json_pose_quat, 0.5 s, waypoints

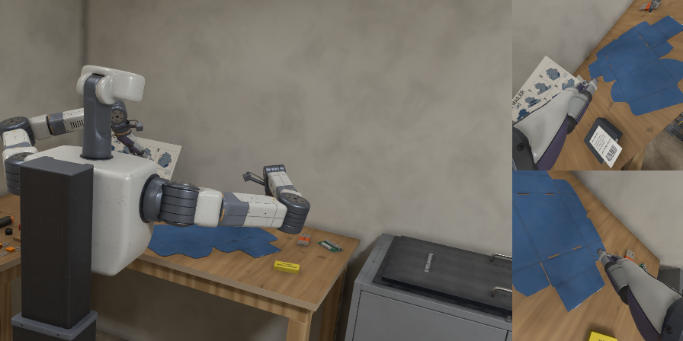R 649 -324 941, -29 4 -96, 96 -5 -29, 28, tips 55 104 75, 26 140 101, 4 153 102, -17 145 97, -39 120 89. L 551 173 1101, -18 9 -98, -93 32 20, 30, tips 55 -104 74, 26 -144 96, 5 -153 102, -17 -145 98, -39 -120 88. Base. Camera -1101 -705 1630, 94 24 -26, 27 -96 10
{"right": {"position": [0.649, -0.324, 0.941], "rotation": [0.116, -0.718, -0.681, 0.092], "gripper": 0.028, "thumb": [0.055, 0.104, 0.075], "index": [0.026, 0.140, 0.101], "middle": [0.004, 0.153, 0.102], "ring": [-0.017, 0.145, 0.097], "little": [-0.039, 0.120, 0.089]}, "left": {"position": [0.551, 0.173, 1.101], "rotation": [0.045, 0.575, -0.812, -0.090], "gripper": 0.030, "thumb": [0.055, -0.104, 0.074], "index": [0.026, -0.144, 0.096], "middle": [0.005, -0.153, 0.102], "ring": [-0.017, -0.145, 0.098], "little": [-0.039, -0.120, 0.088]}, "base": [0.000, 0.000, 0.000]}

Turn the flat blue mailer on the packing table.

{"right": {"position": [0.649, -0.323, 0.919], "index": [0.027, 0.143, 0.097], "ring": [-0.018, 0.145, 0.097], "little": [-0.040, 0.122, 0.086]}, "left": {"position": [0.531, 0.183, 0.972], "rotation": [0.085, 0.447, -0.875, -0.163], "middle": [0.004, -0.153, 0.103], "little": [-0.040, -0.123, 0.085]}}
